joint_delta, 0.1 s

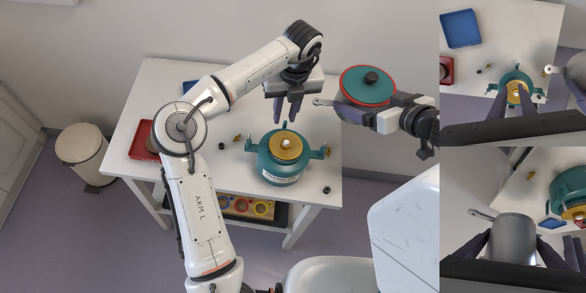R joints 129 33 -126 115 -126 35 -99, 586 -50 233, 73 38 -57, -46 89 1, 114. L joints 119 24 -111 76 -62 89 58, 529 141 210, 1 -1 -100, 19 -98 1, 30. Torso joints 355. Base. Camera 49 233 890, 48 9 -87, 10 -99 -5

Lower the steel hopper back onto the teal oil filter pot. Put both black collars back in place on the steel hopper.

R501501501502499501501490 L485479525388486556273500 B500500500
